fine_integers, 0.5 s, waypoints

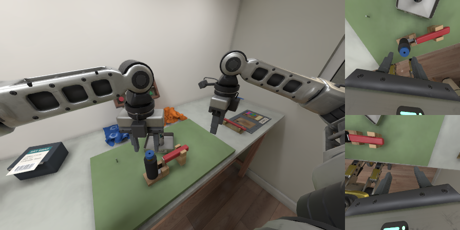R 336 -351 1021, 0 0 -100, 41 -91 0, 60. L 376 -98 1005, 1 0 -100, -48 -88 -1, 49. Base. Camera 119 -44 1268, 75 -42 -51, -49 -87 0
33613,-35095,102075,30720,6548,1,6019,37589,-9765,100466,-30360,7836,-62,4892,0,0,0

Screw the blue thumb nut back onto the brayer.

33686,-35009,102112,30723,6580,44,6020,34165,-934,105201,-30534,7516,-81,7992,6,-8,-2
